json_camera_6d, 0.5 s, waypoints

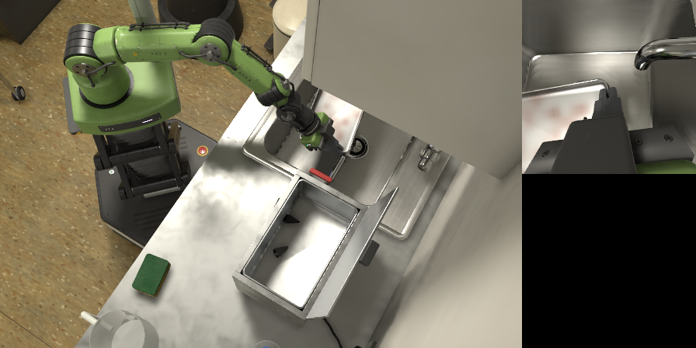R 214 -69 1552, 64 48 60, -36 88 -32, 3. Camera 2314, -3 -37 -93
{"arm": {"position": [0.214, -0.069, 1.552], "rotation": [0.681, 0.008, -0.732, -0.355, 0.878, -0.321], "gripper": 0.003}}

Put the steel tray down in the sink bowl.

{"arm": {"position": [0.207, -0.023, 1.642], "rotation": [0.738, 0.049, -0.673, -0.353, 0.878, -0.324], "gripper": 0.000}}
